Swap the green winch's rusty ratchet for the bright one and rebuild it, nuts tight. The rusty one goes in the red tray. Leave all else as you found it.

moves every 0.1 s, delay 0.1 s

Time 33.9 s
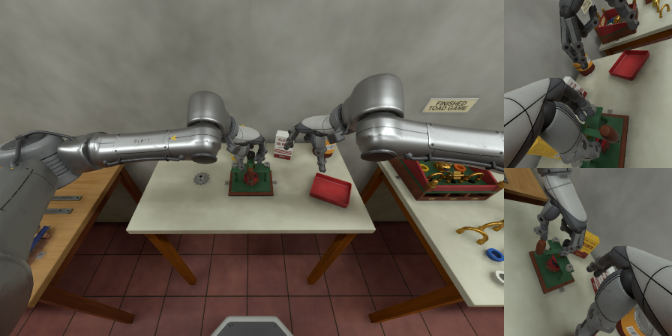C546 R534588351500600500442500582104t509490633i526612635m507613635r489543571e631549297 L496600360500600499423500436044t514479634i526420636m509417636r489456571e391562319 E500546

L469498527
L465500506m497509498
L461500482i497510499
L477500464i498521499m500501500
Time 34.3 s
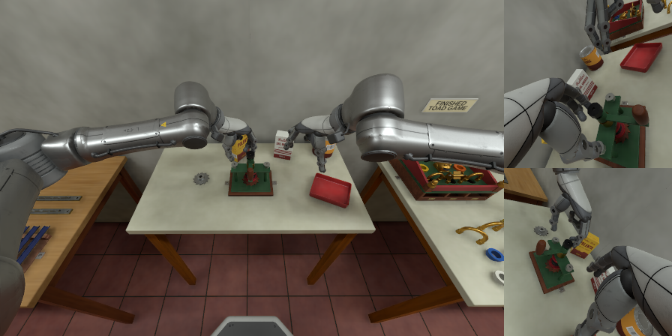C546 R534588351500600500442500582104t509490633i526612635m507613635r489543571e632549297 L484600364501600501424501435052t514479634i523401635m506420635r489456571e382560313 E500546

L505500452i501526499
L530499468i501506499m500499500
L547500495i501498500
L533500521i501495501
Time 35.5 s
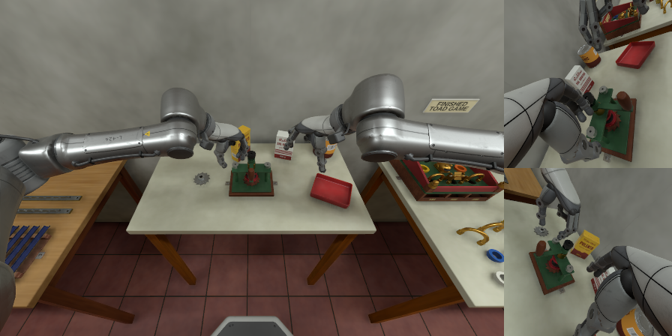C546 R535588351500600500442500582104t509490633i526612635m507613635r489543571e633549298 L485600355501600501424501435041t514479634i525423635m506420635r489456571e382561312 E500546

L546500495i501498501
L533500520i501495501
L501500536
L489498535i500498500
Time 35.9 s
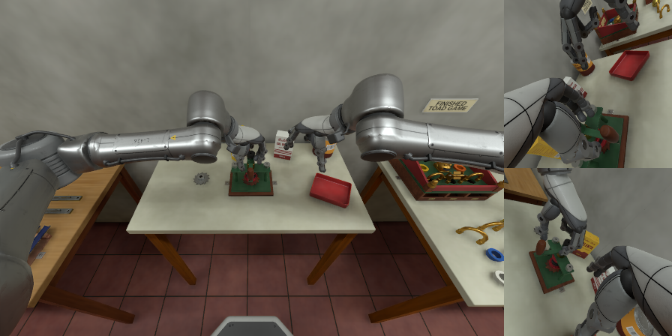C546 R534588351500600500442500582104t509490633i526612635m507613635r489543571e631549297 L497600360500600499423500436044t514479634i526420636m508418636r489456571e391562319 E500546

L496497526
L504498514
L504499505
hold
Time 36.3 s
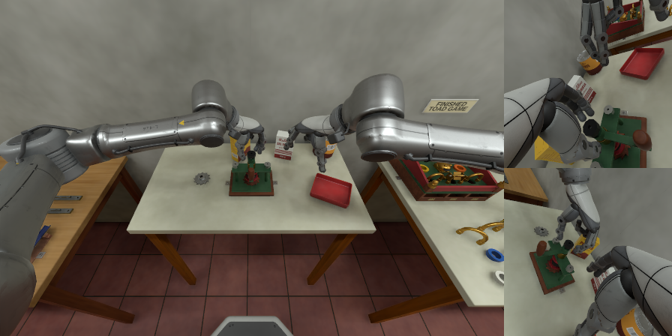C546 R535588351500600500442500582104t509490633i526612635m507613635r489543571e632549297 L498600368500600500424500435043t514479634i526419636m506419635r489456571e395561321 E500546

hold
hold
hold
hold
L499499500
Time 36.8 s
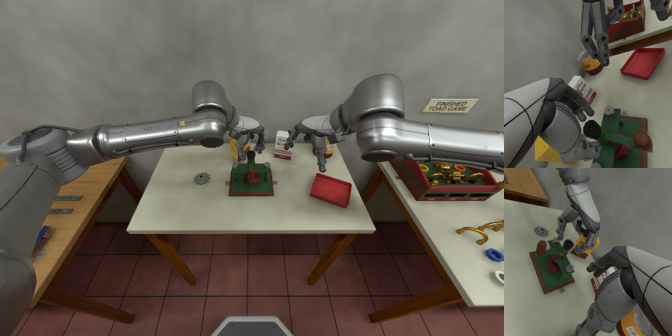C546 R535588351500600500442500582104t509490633i526612635m507613635r489543571e632549298 L497600368500600500424500435043t514479634i526419636m506419635r489456571e395562321 E500546

hold
hold
L498499498
L492499492
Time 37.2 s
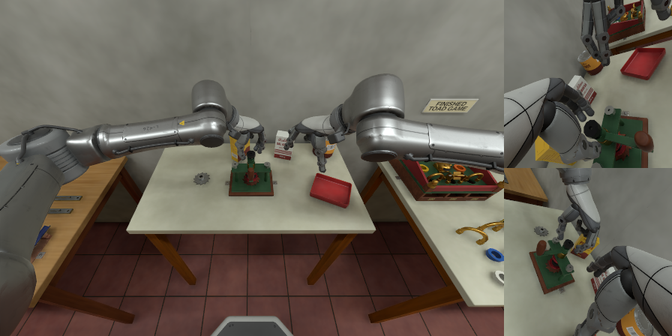C546 R535588351500600500442500582104t509490633i526612635m507613635r489543571e632549298 L497600368500600500424500435043t514479634i526419636m506420635r489456571e395562321 E500546

L486500488500500501500
L480500497
L476500505
L468500493i499509499
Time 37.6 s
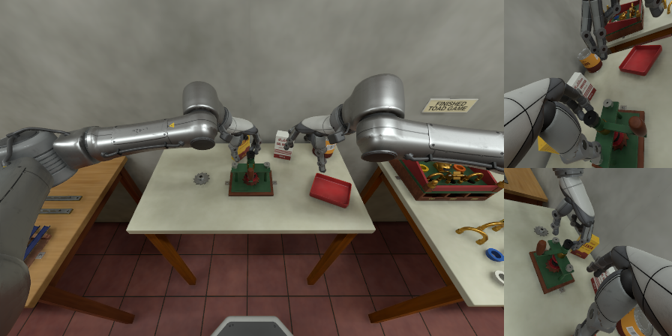C546 R535588351500600500442500582104t509490633i526612635m507613635r489543571e632549298 L490600367500600501424500436049t514479634i527407636m506419635r489456571e388561318 E500546

L467500474i498516499
L488501458i500524499
L518499455i501516498e505505503
L541499479i500501500e529506520
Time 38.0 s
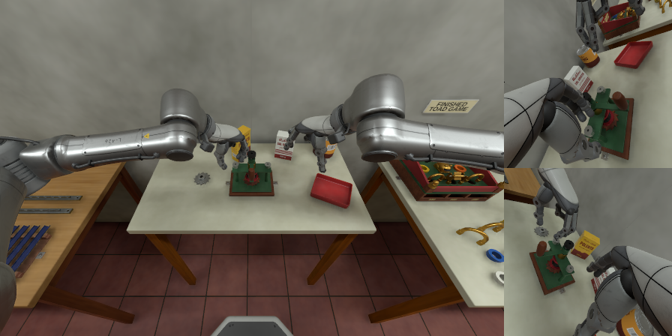C546 R535588351500600500442500582104t509490633i526612635m507613635r489543571e633549298 L487600354500600501424501435041t514479634i525425635m506420635r489456571e383562313 E500546

L547501506i500495501e541506526
L522501528e523499515
L490499537
L474497531
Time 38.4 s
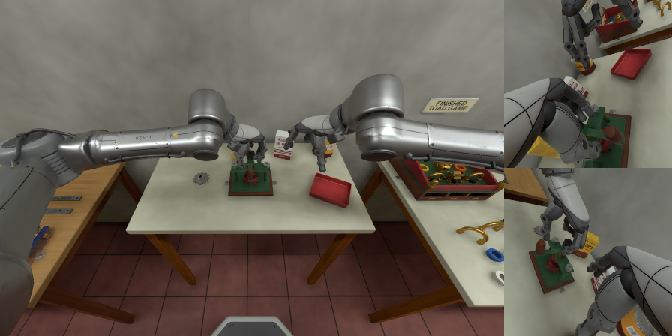C546 R534588351500600500442500582104t509490633i526612635m507613635r489543571e631549298 L496600361499600499423499436046t514479634i525420635m509414636r489456571e391561320 E500546

L468498521
L464500497m499509498
L465501474i498514499
L489500457i501518499m500501500
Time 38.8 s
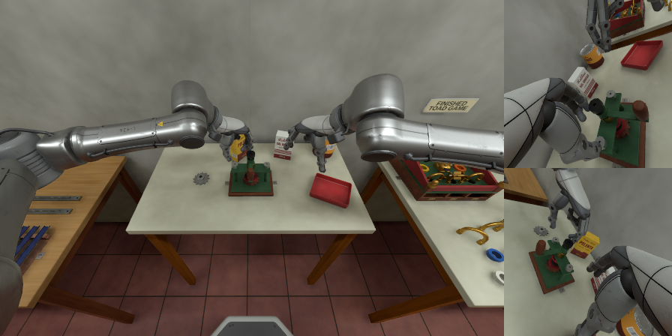C546 R535588351500600500442500582104t509490633i526612635m507613635r489543571e632549297 L483600362500600500424500435044t514479634i524417636m507420635r489456571e382560312 E500546

L518498459i501506499m500499500
L540500481i501499500
L546501506m500499500
L521500527
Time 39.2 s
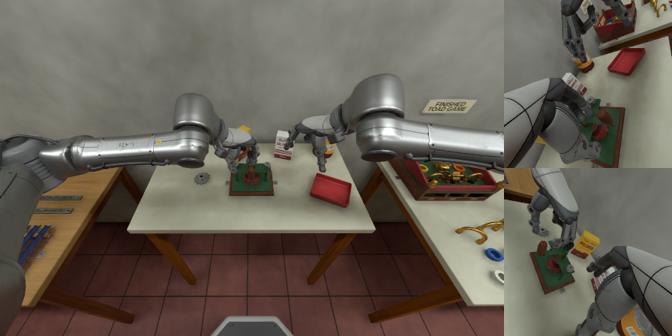C546 R535588351500600500442500582104t509490633i526612635m507613635r489543571e632549298 L496600355499600500424500435043t514479634i526421635m507419635r489456571e391563319 E500546

L492499536
L491497530i500499500
L502498519m499507499
L506498508
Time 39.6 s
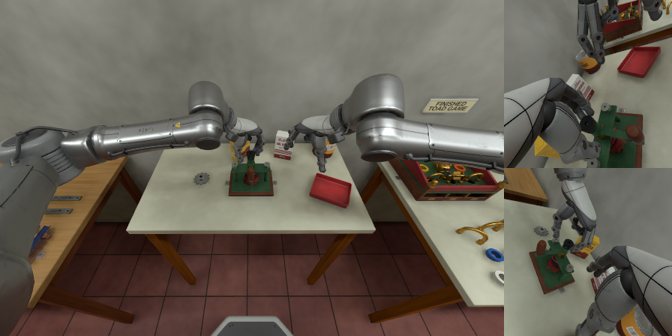C546 R535588351500600500442500582104t509490633i526612635m507613635r489543571e632549298 L497600367499600499424499436043t514479634i526419635m507419635r489456571e395561321 E500546

Lm500501500
L500499499
L499499499
Lt500498500i500501500m500501500
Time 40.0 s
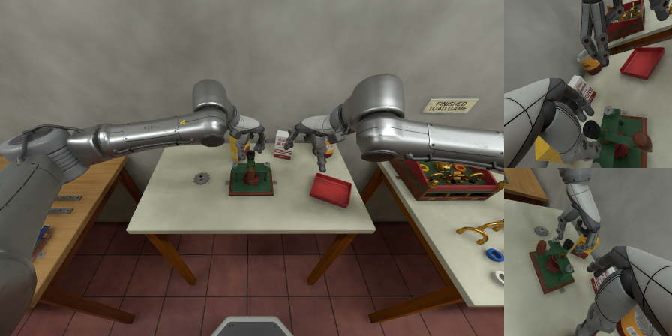C546 R535588351500600500442500582104t509490633i526612635m507613635r489543571e632549298 L498599368499600500424500435043t514479634i526419635m507420635r489456571e395561322 E500546

L499500499500500499500t501495500i500504500m500505500
L499501499
Lt501496500i500504500m500505500
Lt501496500i500504500m500505500
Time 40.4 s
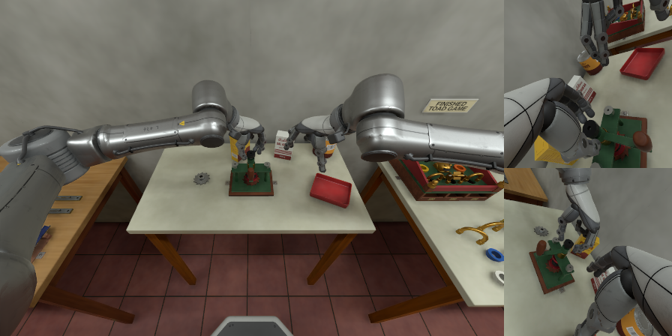C546 R535588351500600500442500582104t509490633i526612635m507613635r489543571e632549298 L497600368500600500424500435034t514474634i526423635m507425635r489456571e395562321 E500546

Lt501496500i500504500m500505500
Lt501496500i500504500m500505500
Lt501496500i500504500m500505500
Lt500501500i500504500m501500500
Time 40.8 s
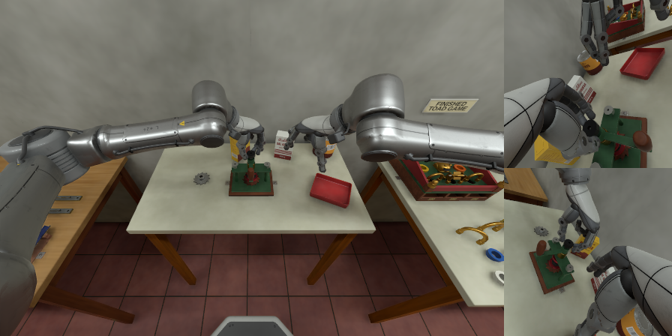C546 R535588351500600500442500582104t509490633i526612635m507613635r489543571e632549298 L497600368500600500424500435025t515471634i526428635m507430636r489456571e395562321 E500546

Lt500501500i500504500m500499500
Li500504500
Lt500495499i499501500m500503499
Lt501488498i499504499m500507498r500500498
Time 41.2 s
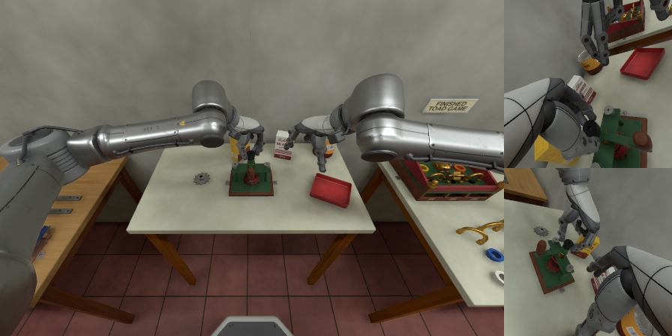C546 R535588351500600500442500582104t509490633i526612635m507613635r489543571e632549298 L497600368500600500424500435025t515471634i526431636m507429636r489456571e395562321 E500546

Lt501488497r500500497
L500499499501498500500t501487497i499506498m499507498r500500497
L500499499501485500500t501487496m499507497r500500497
L500500499500470499500t501487497r500500497e512508504
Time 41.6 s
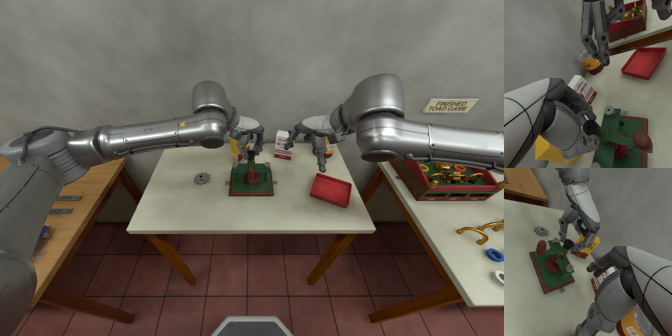C546 R535588351500600500442500582104t509490633i526612635m507613635r489543571e632549298 L497600368500600500430500429022t515469634i525431635m506431635r489456568e396563321 E500546

L500500499500464499500t501486496i499507498m500507497r500500497
L500499499500465500500t501484495m500508497r500500497
L500499499500478500500t501482495i499508498m500509497r500499497
Lt501481494i499509497r500499497
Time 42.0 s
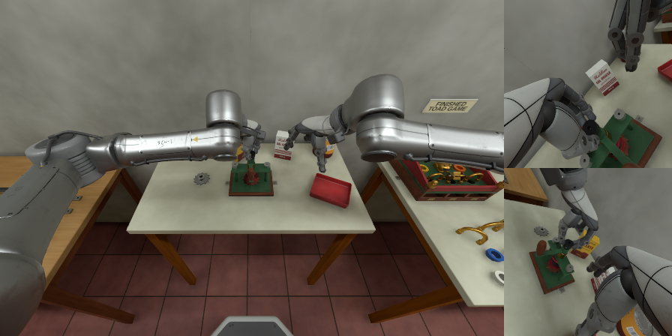C546 R535588351500600500442500582104t509490633i526612635m507613635r489543571e632549298 L497600368501600500468501405022t515469634i526431635m506431635r489456564e403567324 E500546

L499499499t501481494
Lt501481494r500499498
R499499499500501500500t501504501i500498501m500498500 Lt501482494
R496499500500504500500t501507501i500494501m500495500 L499497499500499500500t500482494m500510496r500499499
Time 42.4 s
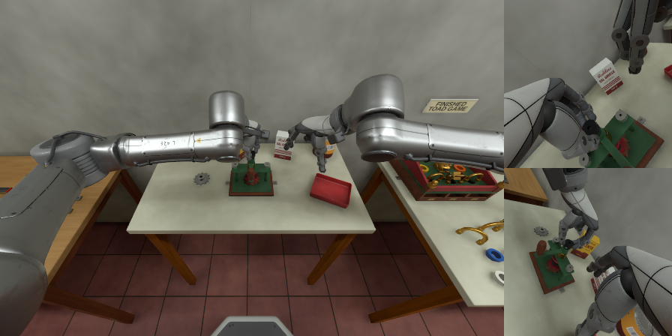C546 R535588351500600500443500582104t509491633i526612635m507612635r489543571e632549298 L498600368501600500469501405021t515469634i526432635m506431635r489455561e403567324 E500546

R492499502500506500500t502510500i500491500m500492500 L499494499t500482495r500499499
R488499504500507500500t502510500i500492499m500490500 L499490499t500482495
R485499506500508500500t502510500i500495498m500489500 L497488498500501500500t500482495
R482500507500508500500t502510500i500495499m500489500 L487492494500503500500t500481494
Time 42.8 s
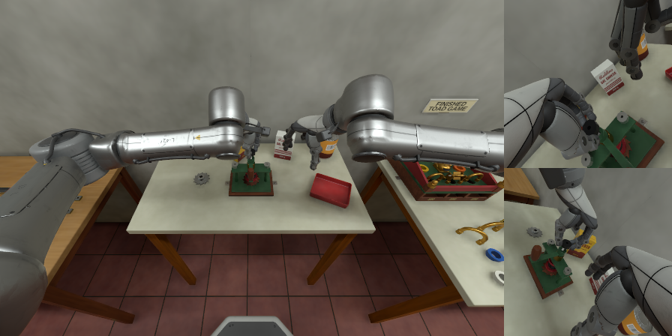C546 R530588353500600500452500587081t511503634i526600635m506601635r489543571e627551303 L497597368501600500469500405021t515469634i526432635m507431635r489454560e403565324 E500546

R479501508500508499500t502510500i500493500m500489500 L475499489500505500500t500481494
R477501508500508499500t502511500i500490500m500489500 L466509486500507500500t500481494
R476501509501508500500t502510500i500489500m500489500 L462517485500507500500t500482494
R477501509501508500500t502510500i500489500m500489500 L462523484500507500500t500482495i498508498
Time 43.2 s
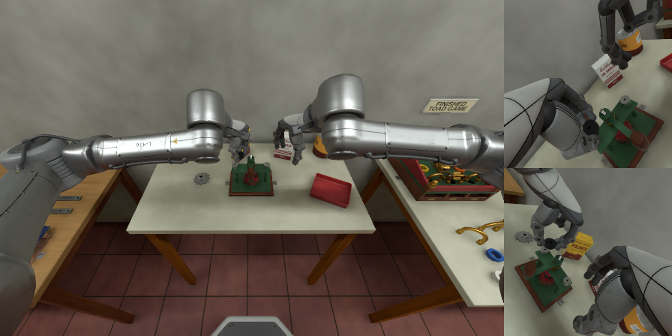C546 R521589357500600500462500593056t513516634i526590635m506587635r489543571e617554313 L485600363501600501461501408021t515469634i526432635m507431635r489454560e389567316 E500546

R478502509500508500500t501509500i500489500m500489500 L463527485500507500500t500482495e461508469
R478503509500508500500i500489500m500495500 L466530486500507500500t500482495
R478504509500508500500t500502500i500495500m500496500 L469532487500507500500t500482494
R478505509501508500500t500502500i500496500 L472536488499507500500t500481494
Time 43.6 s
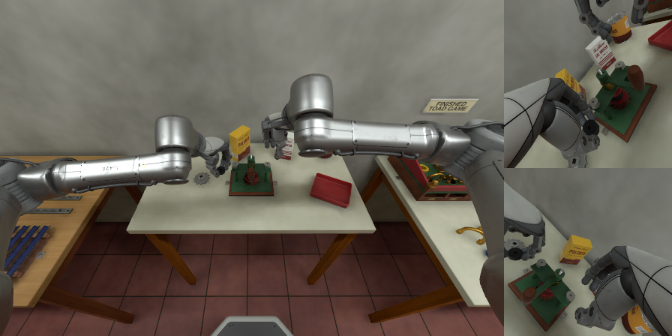C546 R512590362500600499474501597036t514525634i526577635m506578635r489543571e605557320 L470613357501600501451501413022t515469634i525431635m507431635r489454560e373570302 E500546

R478505508501508500500t500507499i500497500m500495499 L476537489499506500500t500482494
R480507508500508500500t500499500i500499500m500499500 L484536492500506500500t500482495
R481509508500508500500t500502500i500498500m500498500e474504511 L491533495500506500500t500482495
R483511508501508500500t500498500i500501500m500502500 L497525498500504501500t499482495
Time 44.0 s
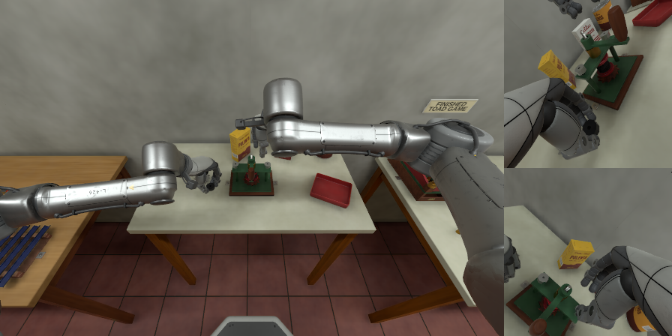C546 R503594366500600499486501599032t515526634i526575635m506575635r489543571e594559326 L462629354501600500443501418021t515469634i525431635m507431635r489454560e368576293 E500546

R486512507501509500500t500499500 L500516499t499482494
R491514503500508500500i500501500 L501509499t499482494
R495513501501507500500 L501505499t499482494
R498513499501505500500 Lt499482495
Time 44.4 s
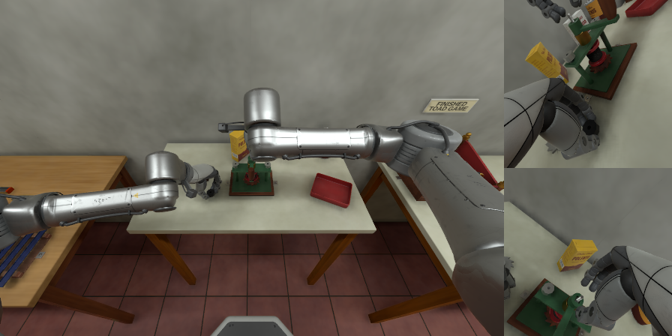C546 R498600368500600499498501600034t515526634i526576635m506576635r489543571e586563328 L462634353500600500442500418021t515469634i525431635m507431635r489454560e368579292 E500546

R501512499 Lt499482495
R501510499 Lt499482495
R501507499 Lt499482494
R501504499 Lt499482494
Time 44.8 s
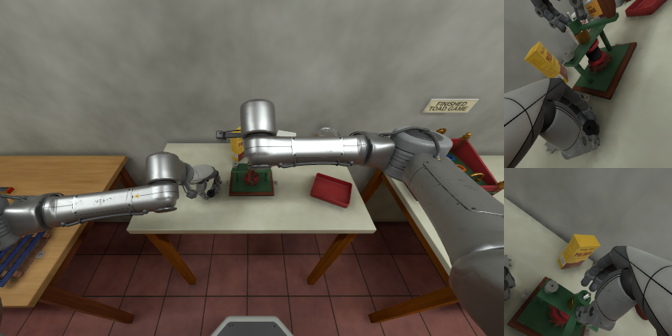C546 R497604368500600500500500600034t515526634i526576635m506576635r489543571e585566327 L462634354500600500442500418022t515469634i525431635m507431635r489454560e368579292 E500546

Lt499482494
Lt499482495
Lt499482495
Lt498482495
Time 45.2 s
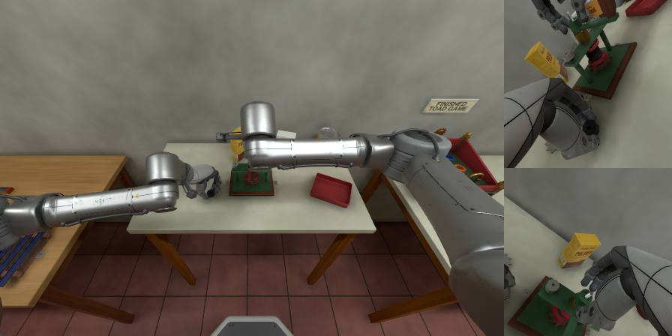C546 R498605368500600500500500600034t515526634i526576635m506576635r489543571e585566327 L462634354500600500442500418022t515469634i525431635m507431635r489454560e368579292 E500546

Lt498482495
R501498498 L501499499t498482495
L502499499t498482495
Lt498482494
R502499499 Lt498482494
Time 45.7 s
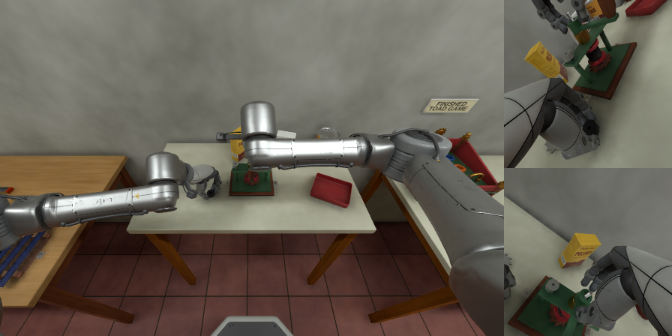C546 R498604368500600500500500600034t515526634i526576635m506576635r489543571e585566327 L462634354500600500442500418022t515469634i525432635m507431635r489454560e368579292 E500546

L501499499t498482494
R501499499 Lt498482495
R500500499500500501500t500502500i500497500m500497500 Lt499491498i500504499m500505498
R501501500t501504500i500495500m500496500 L501500499t500500501i500501500m500501500
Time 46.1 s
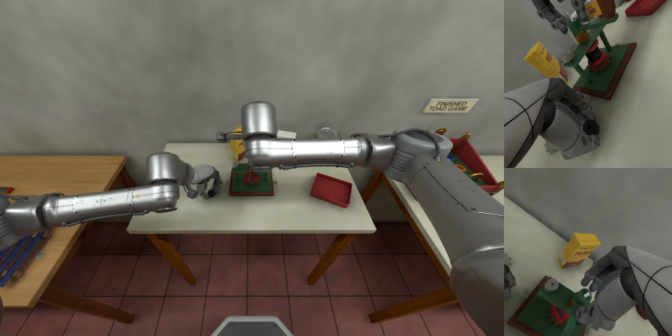C546 R498604368500600500500500600034t515526634i526576635m506576635r489543571e586566327 L462634354500600500442500418022t515469634i525431635m507431635r489454560e368579292 E500546

R501501501 Lt500501500i500499500m500499500
Rt500503500i500495500m500496500
Rt500503500i500495500m500496500 Lt500500499i500498500m500499500
Ri500495500m500496500 Lm500498500
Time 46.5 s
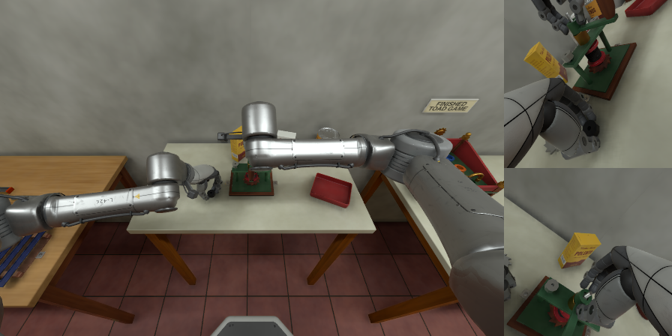C546 R498605368500600500500500600024t515530634i526570635m506571635r489543571e586566327 L462634354500600500442500418025t515471634i526430635m507430635r489454560e368580292 E500546

Rt500498500i500495500m500496500 Lt499504500i500494500m500494500r500500501
Ri500495500m500496500 Lt499506500i500494500m500492500r500502505
Ri500500499m500496500 L500497499t499504500i500495500m500495500r500501506
Ri500501499m501496500 L500492499r500501506
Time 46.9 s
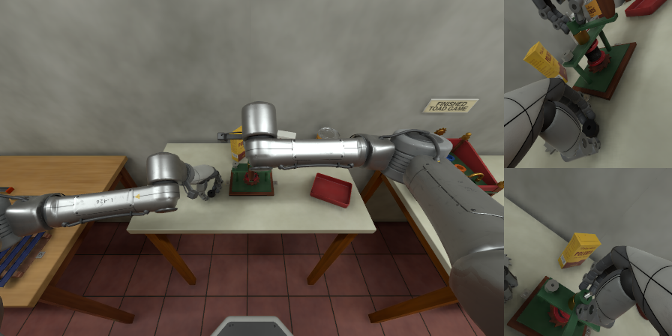C546 R498605368500600500500500600021t515528634i526565636m506566635r489543571e586566327 L462634353500600500442500418036t514476634i526424635m507423635r489455563e368579292 E500546

Rm501496500 L501488499i500499500r500501506
Rt500505499i499497499m500499499 L501487499
Rt501513497i499492498m499495497r500501498 L501489499r500501503
Rt502521494i498489497m499491495r500500497
